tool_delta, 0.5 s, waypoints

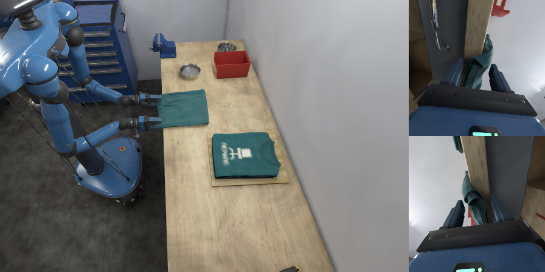R -245 1114 891, 99 8 11, -8 100 -1, 59. L -267 1114 1084, 99 9 12, 9 -100 1, 59. Base. Camera 1991, 2 81 58, 100 -3 0

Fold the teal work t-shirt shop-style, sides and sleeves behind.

R499493495499500500458 L498507496500500500458 B500500500
